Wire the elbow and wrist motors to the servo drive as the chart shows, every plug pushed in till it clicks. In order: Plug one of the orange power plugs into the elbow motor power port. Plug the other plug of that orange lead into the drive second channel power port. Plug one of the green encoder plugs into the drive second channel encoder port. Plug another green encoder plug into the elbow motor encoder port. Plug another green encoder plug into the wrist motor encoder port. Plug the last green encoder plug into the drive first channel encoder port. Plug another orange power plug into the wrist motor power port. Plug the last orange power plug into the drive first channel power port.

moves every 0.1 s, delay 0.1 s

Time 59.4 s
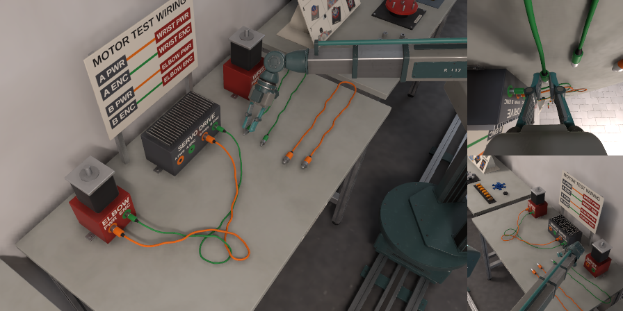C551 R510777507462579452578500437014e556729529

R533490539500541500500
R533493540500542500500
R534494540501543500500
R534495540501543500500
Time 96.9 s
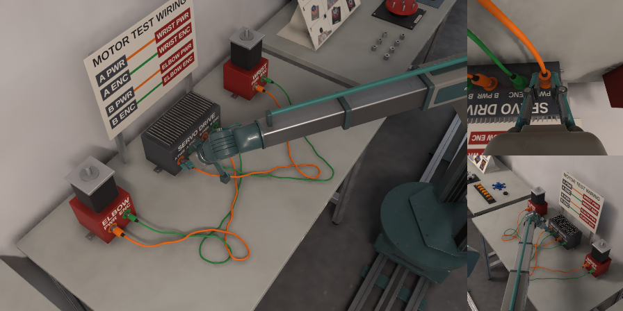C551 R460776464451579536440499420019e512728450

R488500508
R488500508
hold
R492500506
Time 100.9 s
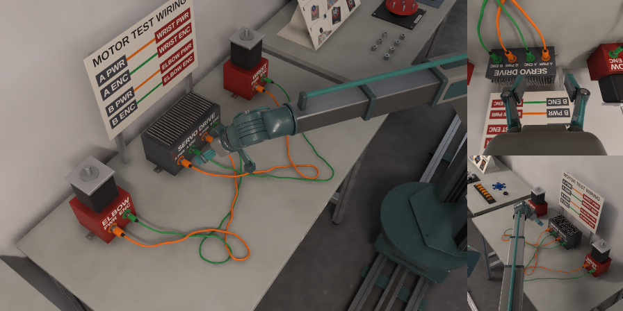C551 R477747452450579537440500420070e529703440

done
